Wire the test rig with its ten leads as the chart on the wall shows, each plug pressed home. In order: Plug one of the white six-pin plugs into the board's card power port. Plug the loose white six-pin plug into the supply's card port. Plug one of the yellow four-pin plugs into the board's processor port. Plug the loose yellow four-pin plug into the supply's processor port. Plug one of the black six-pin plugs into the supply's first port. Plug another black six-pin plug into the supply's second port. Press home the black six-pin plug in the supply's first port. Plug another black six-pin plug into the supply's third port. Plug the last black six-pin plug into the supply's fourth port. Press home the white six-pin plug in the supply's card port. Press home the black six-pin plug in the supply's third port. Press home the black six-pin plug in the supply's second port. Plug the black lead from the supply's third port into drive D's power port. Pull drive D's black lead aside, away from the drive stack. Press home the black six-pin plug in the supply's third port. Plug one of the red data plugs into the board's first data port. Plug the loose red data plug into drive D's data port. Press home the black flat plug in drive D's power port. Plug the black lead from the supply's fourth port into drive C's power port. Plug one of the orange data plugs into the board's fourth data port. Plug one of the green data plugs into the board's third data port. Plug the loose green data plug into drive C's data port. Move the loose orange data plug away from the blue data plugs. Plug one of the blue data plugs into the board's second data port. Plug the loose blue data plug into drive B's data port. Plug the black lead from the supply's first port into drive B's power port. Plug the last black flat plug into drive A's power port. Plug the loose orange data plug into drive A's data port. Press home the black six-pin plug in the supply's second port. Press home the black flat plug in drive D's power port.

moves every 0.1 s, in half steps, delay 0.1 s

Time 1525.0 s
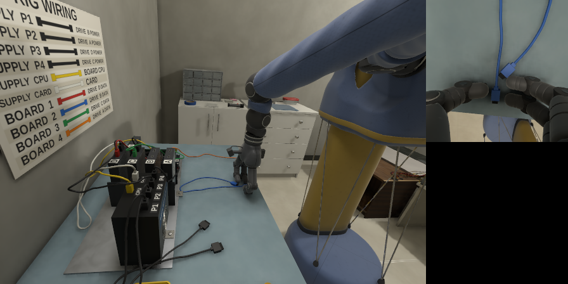C524 R532606399495600499485500599025t500475658i515523660m485523660e585461322

Rm500501501
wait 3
R500502500
Rm500502502
hold
hold
Rt500505500i500495500m500496501
hold
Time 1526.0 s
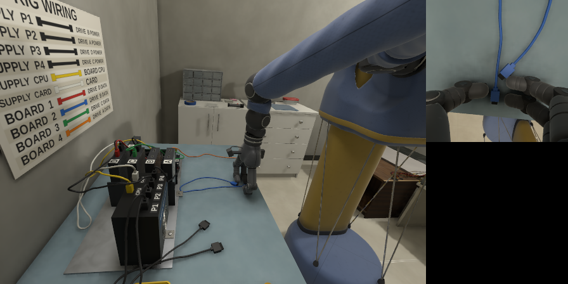C524 R532606399496600499485500599025t500475658i515523660m485523659e585462322

Ri500495500m500496501
Rt500503500i500495500m500496501
Ri500495500m500496501
Rt500503500i500495500m500496501
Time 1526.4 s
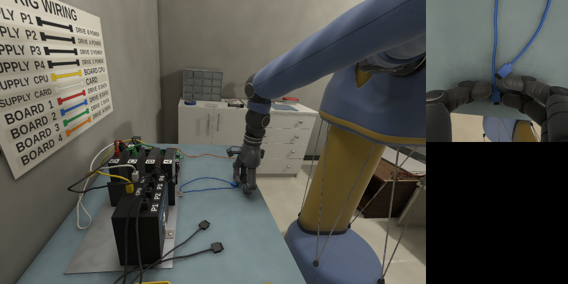C524 R532606399495600499485500599015t500480658i515517660m485518659e585462323

Rt500499500i500495500m500500501
Rt500500499i500499499
Rt500502498i500499498m500499499
Rt500505498i500499498m500497499
